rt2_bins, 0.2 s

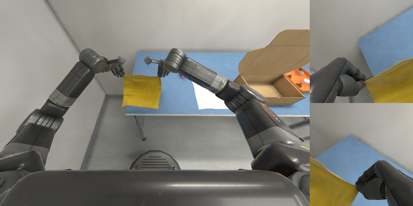R 563 -29 946, 9 15 -98, 100 2 9, 0, tips 15 46 123, 21 54 126, 4 49 126, -12 47 122, -27 49 109. L 564 196 946, 10 -15 -98, -100 0 -10, 0, tips 15 -49 122, 23 -52 126, 5 -46 124, -13 -47 121, -27 -49 109. Base. Head 0 54. Camera 84 1 1372, 55 0 -84, 0 -100 0

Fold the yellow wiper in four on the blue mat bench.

0 136 128 119 128 128 128 255 128 128 128 128 128 128 128 128 128 128 128 128 128 128 128 136 128 119 128 128 128 255 128 128 128 128 128 128 128 128 128 128 128 128 128 128 128 128 128 128 128 128
